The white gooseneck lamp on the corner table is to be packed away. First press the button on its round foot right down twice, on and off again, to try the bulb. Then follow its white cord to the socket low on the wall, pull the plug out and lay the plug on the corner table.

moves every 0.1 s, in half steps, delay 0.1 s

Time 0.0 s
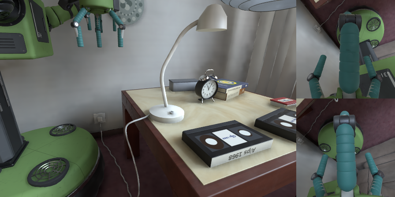C519 R465494356500600500535500406102e452452290 L448477423500600500535500406102e420432486

hold
R521512501503500503500
R556530504510502508500
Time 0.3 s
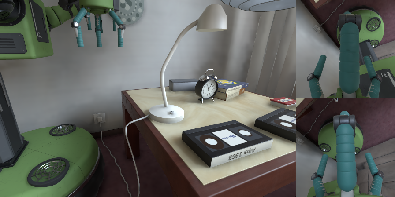C519 R465494356500600500535500406102e452452290 L448477423500600500535500406102e420431486

R584548501513504511500
R595556494513504511460
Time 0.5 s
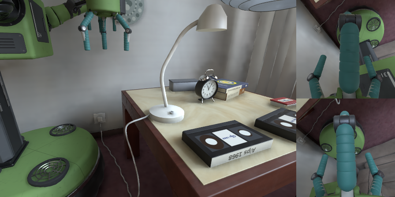C519 R469496357498600502535503406102e452453289 L448477423500600500535500406102e420431486

R595556488511502510460
R596554484510502508460
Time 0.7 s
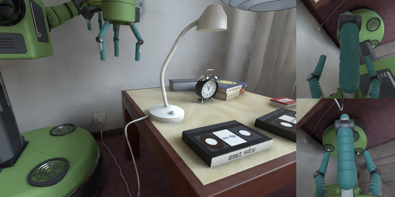C519 R478501357494600507533508406093e453456290 L448477423500600500535500406102e420431486

R595556481509502505460
R595558481509502505460
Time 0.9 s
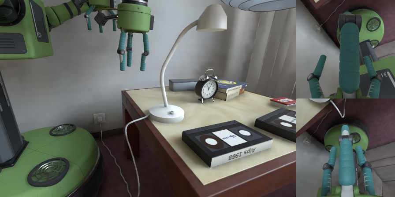C519 R486506355490599510532513406052e454458291 L448477423500600500535500406102e420431486

R594560485511502504460
R596562492513504504481e529510533
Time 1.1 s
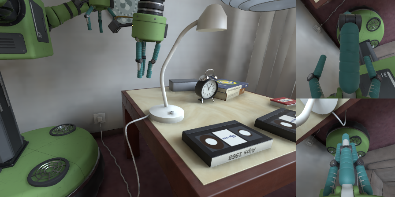C519 R497512353488598514531517406005e456459293 L448477423500600500535500406102e420431486

R594562504518504502500e533514539
R590562520523504499500
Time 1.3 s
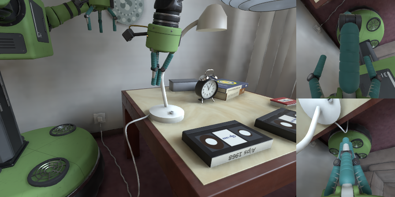C519 R504517352486598517530521407002e459461296 L448477423500600500535500406102e420432486

R580560538528506499500
R570556555532506498500
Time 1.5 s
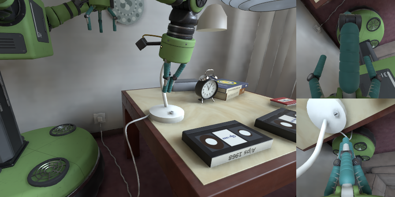C519 R512522354486596524529527408002e463462300 L448477423500600500535500406102e420431486

R550540551528506497500
R525522532
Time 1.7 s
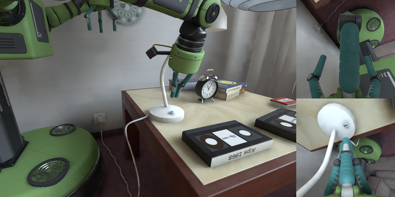C519 R520529359486592536527538411002e466466305 L448477423500600500535500406102e420431486

hold
R501500504
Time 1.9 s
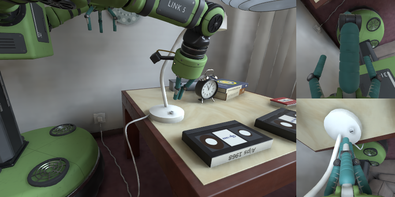C519 R522531362488591540526542413002e467468307 L448477423500600500535500406102e420431486

hold
hold
R494524506
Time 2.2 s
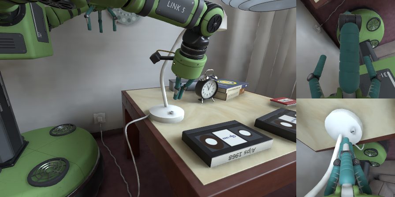C519 R522531362488591540526542413002e467468307 L448477423500600500535500406102e420431486

R482560515
R480576516
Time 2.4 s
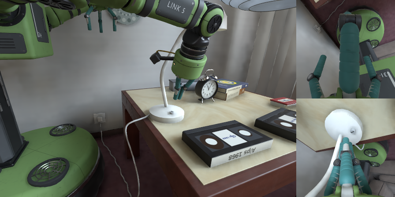C519 R522532362488591540526542413002e467469307 L448477423500600500535500406102e420432486

R486560510
R495536503
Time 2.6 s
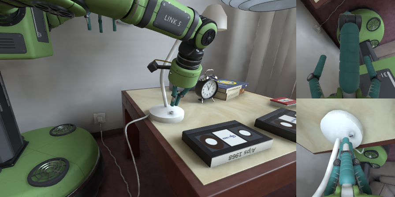C519 R520539364488591540526542413002e467472307 L448477423500600500535500406102e420432486

R500524500
R500518500
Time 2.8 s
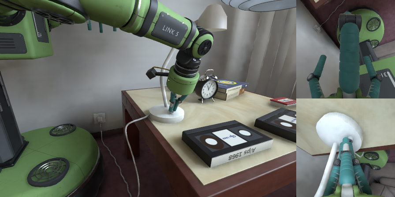C519 R519543364488591540526542413002e467473308 L448477423500600500535500406102e420432486

hold
hold
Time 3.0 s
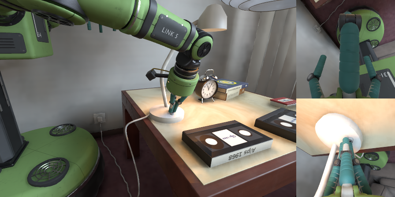C519 R519543364488591541526542413002e467474308 L448477423500600500535500406102e420431486

R500494500
R500478500e501484496
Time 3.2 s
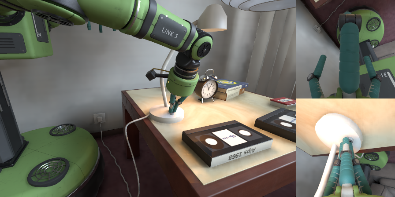C519 R519543364488591540526542413002e467474308 L448477423500600500535500406102e420431486

R500482500
R500498500
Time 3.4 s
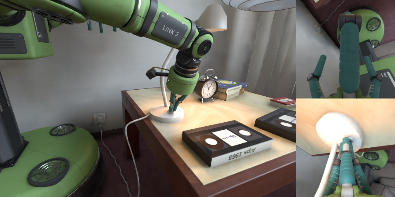C519 R519542364488591540526542413002e467473307 L448477423500600500535500406102e420432486

R500518500
R502524501
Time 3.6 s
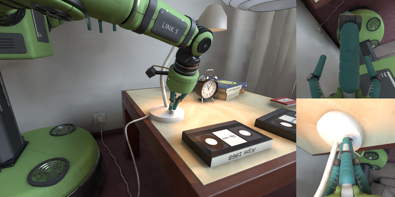C519 R519542364488591540526542413002e467472307 L448477423500600500535500406102e420432486

R500518500
R501504498 L500500500500500500460
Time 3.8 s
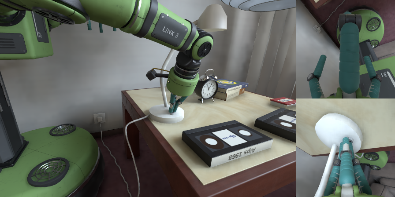C519 R519543364488591540526542413002e467473308 L448477423500600500535500406102e420432486

R503472491 L502502501500500500460
R504432480500500500510 L502502501500500500460
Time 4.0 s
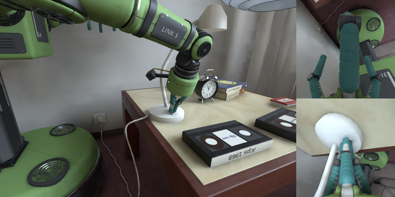C519 R519543364488591540526542413002e467473308 L448477423500600500535500406096e420431486

R499400470500500500508
R487394462500498500528 L498498499
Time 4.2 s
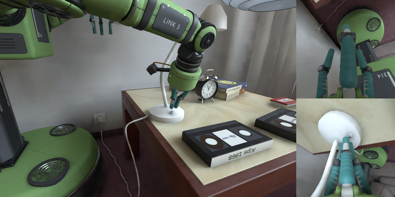C519 R520539363488591540526542413005e467471306 L448477423500600500535500406062e420432486

R476404452e472460452
R467412442499500502540
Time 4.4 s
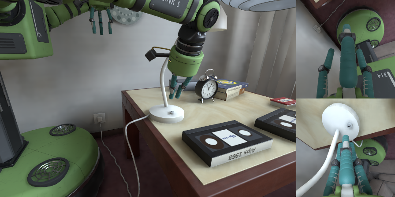C519 R518526358488591540527542413019e465468303 L448477423500600500535500406061e420432486

R460416438499500502526
R458422442
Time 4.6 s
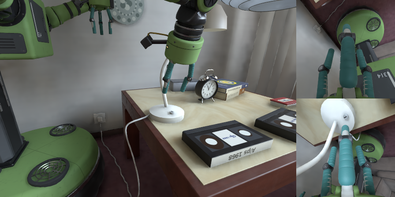C519 R516520354488591540526542413052e461464298 L448477423500600500535500406061e420432486

R471448461
R485476482
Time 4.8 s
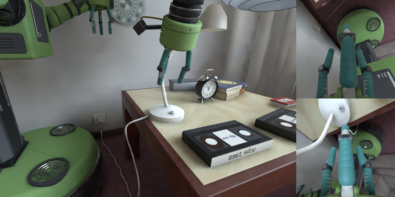C519 R511511347488591540526542413055e457462293 L448477423500600500535500406061e420432486

hold
hold
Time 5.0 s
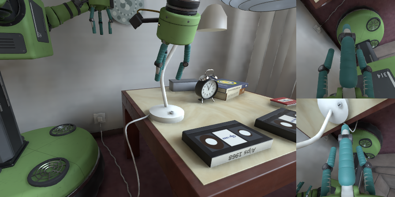C519 R510510346488591540526542413055e455462291 L448477423500600500535500406061e420432486

hold
hold
L502502501
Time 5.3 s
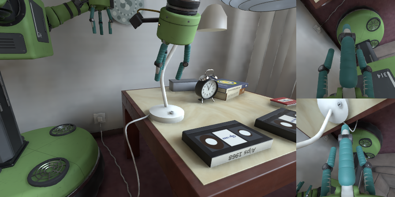C519 R510510346488591540526542413055e455462291 L448477423500600500535500406061e420431486

L503504499498502499500
L508508496499504497500e508514503
L510512495497506495500e512524502
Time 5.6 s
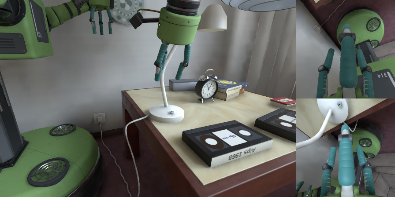C519 R510510346488591540526542413055e455462291 L448477423500600500535500406061e420432486

L515516492496508494500e516534503
L518520489494510492500e515540505
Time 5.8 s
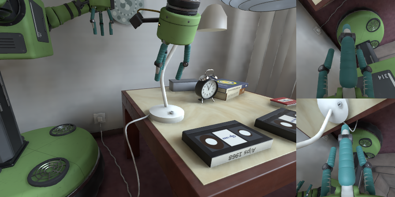C519 R510510346488591540526542413055e455462291 L449478422501600499534499406061e421434486

L521522488493512489500e518546504
L526526486491514489500e520556504
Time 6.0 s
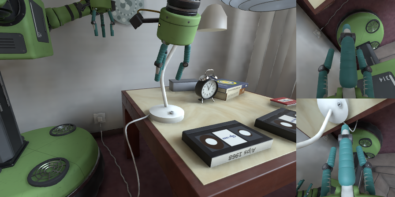C519 R510510346488591540526542413055e455462291 L451480421504600497530496405061e423437486

L530526485488514485500e520564504
L534528482487512483500e520576504
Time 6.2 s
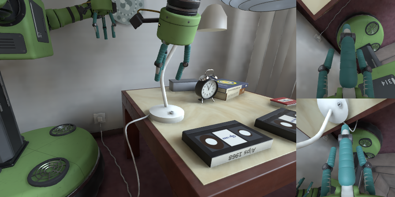C519 R510510346488591540526542413055e455462291 L453482420507600494526493404061e424442487

L536528481485510482500e518586502
L538528481484508480500e515592501
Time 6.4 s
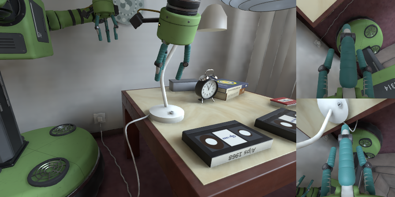C519 R510510346488591540526542413055e455462291 L456485419512599490521488403061e426449487

Re502500501 L541528484482506479500e508596501
L542526487480504477500e503604499
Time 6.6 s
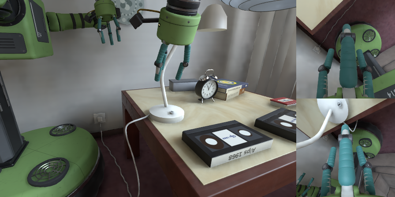C519 R510510346488591540526542413055e455462291 L460487417517597484517481403061e428457487

L545526492479498476500e494610498
L547526499479494476500e487614496
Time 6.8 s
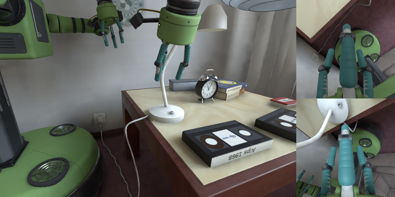C519 R510510346488591540526542413055e455462291 L464490415524595478514474404061e428466487

L549528510479488476500e480612491
L548530520480482477500e472614489
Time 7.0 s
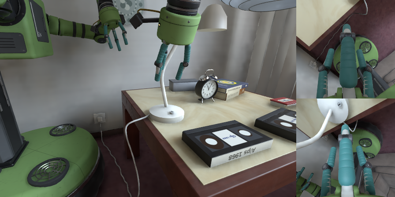C519 R510510346488591540526542413055e455461291 L467491415529592473514468406061e427477487

L547532535482476479500e463616483
L543536548484470480500e454614480
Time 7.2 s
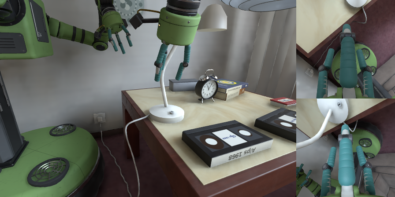C519 R510510346488591540526542413055e455462291 L472495417539586468515459410061e425487486

L538544561487466483500e446608478
L530552573490462486500e441602476
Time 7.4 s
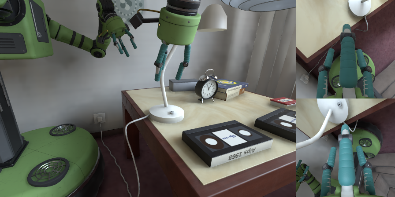C519 R510510346488591540526542413055e455462291 L477498421547581467520453414061e421498484

L522560585492458491500e433596473
L510568596497456495500e427590471
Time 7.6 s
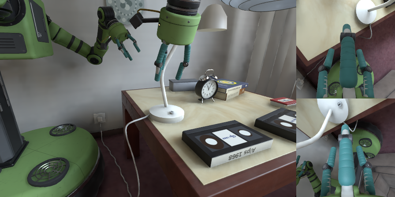C519 R510510346488591540526542413055e455462291 L479501425553579468526449418061e416507482

L496574604501454498500e422582469
L482580610504454501500e420574469
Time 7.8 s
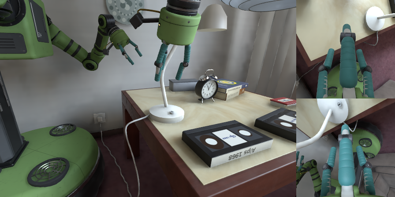C519 R510510346488591540526542413055e455462291 L481508436560576476537446424061e409516479

L469582612507454504500e418566468
L456584612509454510500e420556469
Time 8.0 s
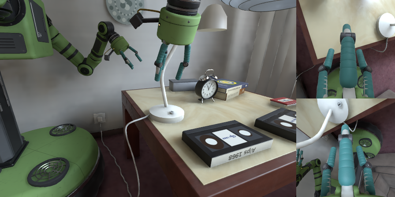C519 R510510346488591540526542413055e455462291 L480516446563576485548447430061e402523476

L445582606511456512500e422546469
L434578600513458513500e424538470
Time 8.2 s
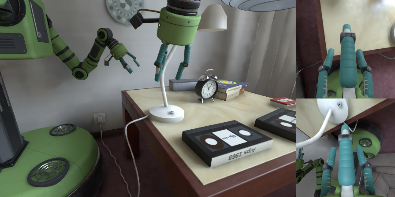C519 R510510346488591540526542413055e455462291 L477521454563577493556449435061e394529474

L429572592514462515500e427532471
L425564584514466515500e435524474
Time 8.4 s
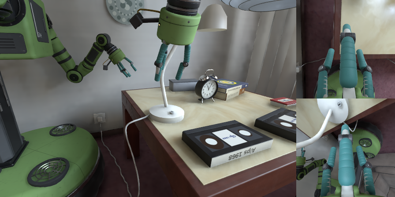C519 R510510346488591540526542413055e455462291 L471531466559581507569454444061e386532471

L426556574513470517500e443518476
L430548565512472515500e450514479
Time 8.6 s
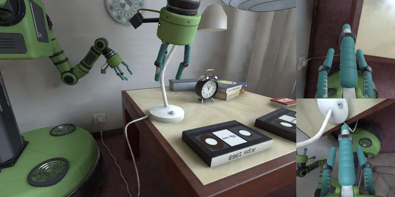C519 R510510346488591540526542413055e455462291 L465536472555582515575459449061e380535468

L438538553512478515500e458510482
L447530543511482512500e465508486
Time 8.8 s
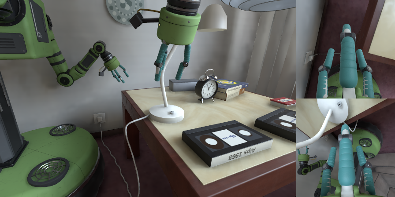C519 R510510346488591540526542413055e455462291 L457542481547585525583466456061e374537466

L458522532508486509500e474504489
L470516521504490506500e481504494
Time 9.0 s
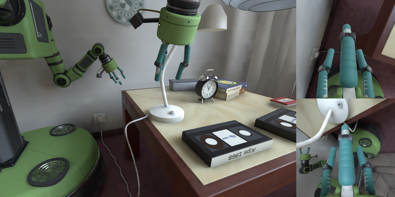C519 R510510346488591540526542413055e455462291 L452545485542585530587471460061e371537465

L484508511503494505500e491502497
hold
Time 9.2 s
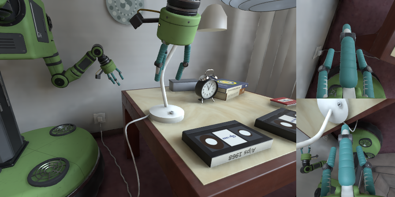C519 R510510346488591540526542413055e455462291 L449546487540586533589473463061e368538464

hold
hold
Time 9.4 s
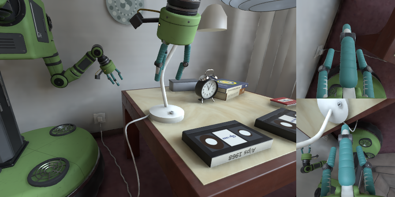C519 R510510346488591540526542413055e455462291 L447547488538586534590474464061e368538464

L478534501500496506500
L457570502501492515500
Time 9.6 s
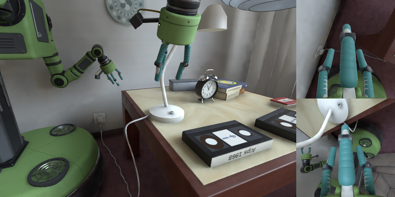C519 R510510346488591540526542413055e455462291 L447547488538586534590475464061e368538464

L442596504501490522500
L442598504501490522500
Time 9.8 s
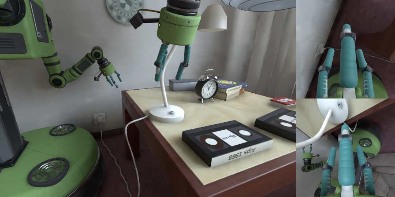C519 R510510346488591540526542413055e455462291 L445550488536587534591477465061e365538463

L439598505499490521500
L439598505499490521500
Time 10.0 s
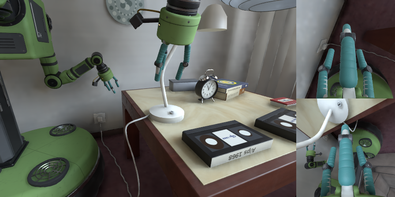C519 R510510346488591540526542413055e455462291 L439562489526589536594485469061e360538461

L439596505499488521500
L440596503501488522500e468496489
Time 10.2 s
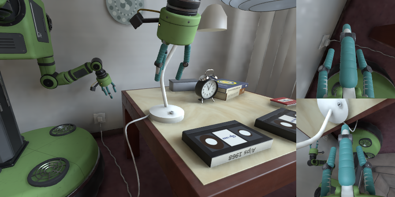C519 R510510346488591540526542413055e455462291 L433571489519591537596491472061e355538459

L440596503502488520500e473496491
L439596505501490522500
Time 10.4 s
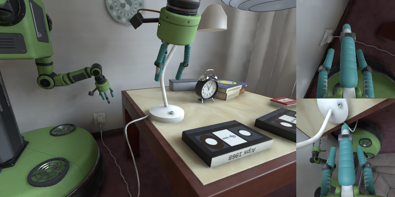C519 R510510346488591540526542413055e455462291 L428580490511592538597498476061e353538458

L439596505499490521500
L440596503499490521500
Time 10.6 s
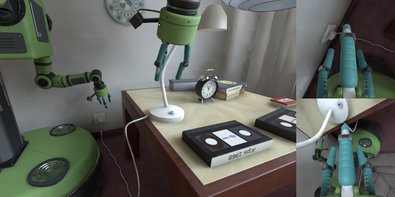C519 R510510346488591540526542413055e455462291 L422589490504592538598504479061e351538457

R501500498 L440596503501488522500
L444590502502490520500
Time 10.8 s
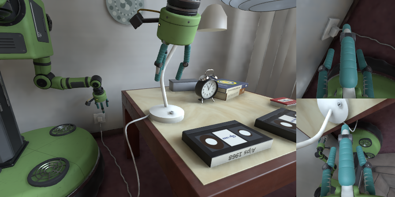C519 R510510346488591540526542413055e455462291 L418596490498592538598509482061e350538456

L463560502500494513500
L483526501
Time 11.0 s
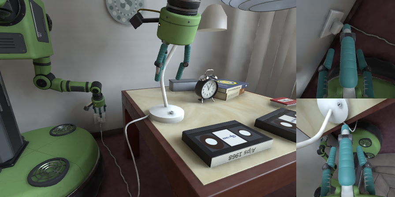C519 R510510346488591540526542413055e455462291 L411607491489592539597518486061e351538455

hold
hold
